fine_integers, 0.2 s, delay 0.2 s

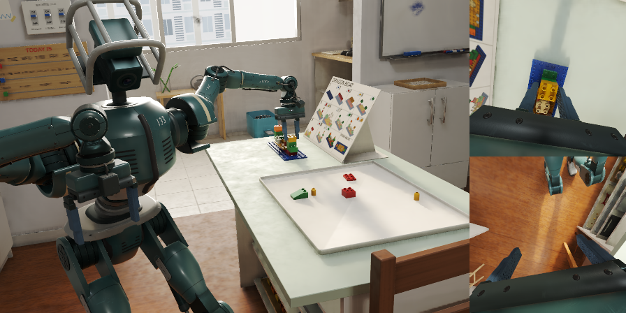R 343 -237 182, 0 0 -100, 0 100 0, 110. L 15 734 82, 11 -7 -99, -54 -84 0, 37. Base. Camera 1091 -579 558, -70 65 -31, 69 72 -7
34259,-23674,18203,-7,-31416,0,11000,1486,73434,8178,29762,-8649,1960,3664,0,0,0

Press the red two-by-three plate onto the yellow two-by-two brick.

34250,-23686,18202,-5,-31414,-1,11000,5412,72392,11677,29734,-8929,1729,4064,-9,-4,-1
